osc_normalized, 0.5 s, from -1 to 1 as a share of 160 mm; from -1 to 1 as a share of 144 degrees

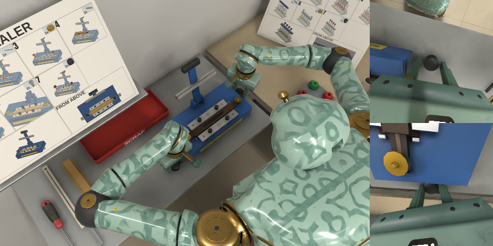R 499 -193 21, 0 0 -100, 91 41 0, 34. L 384 172 20, 0 0 -100, -11 99 0, 46. Base. Camera 1 392 1096, 41 -27 -87, -55 -83 1

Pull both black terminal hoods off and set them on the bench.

[-0.001, 0.001, -0.007, 0.000, 0.000, 0.003, 0.17, -0.001, -0.001, 0.000, 0.001, 0.000, 0.000, 0.17, 0.000, 0.000, 0.000]
